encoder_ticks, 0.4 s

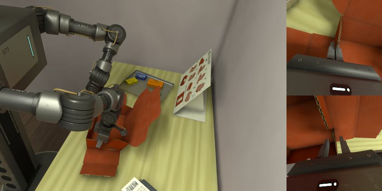R joints 86 2 -117 83 -66 16 -13, 443 -53 63, -29 -2 -96, 8 -100 0, 34. L joints 80 20 -127 117 -64 -63 12, 482 198 39, 61 5 -79, 8 -100 0, 2. Torso joints 781. Base. Camera 661 -691 917, -4 77 -64, 99 12 8
3029,2066,714,2992,1295,2229,1899,34,2954,2279,601,3376,1316,1326,2189,2,781,0,0,2048

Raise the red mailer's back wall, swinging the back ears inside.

3051,2089,711,3091,1337,2037,1969,34,2952,2278,600,3371,1319,1327,2185,0,781,0,0,2048
